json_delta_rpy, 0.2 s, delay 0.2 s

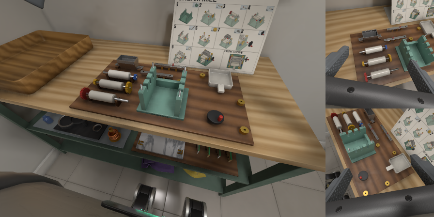R 420 -173 1146, 40 64 -66, 91 -31 26, 110. L 355 350 1127, 74 -25 -63, -39 -92 -9, 110. Base. Head 14 50. Camera 115 19 1164, 62 16 -77, 24 -97 0

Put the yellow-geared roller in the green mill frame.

{"left": {"position": {"x": 7.2, "y": -1.8, "z": -15.9}, "rotation": {"roll": 0.2, "pitch": 1.1, "yaw": -4.5}, "grip": 0.64}}
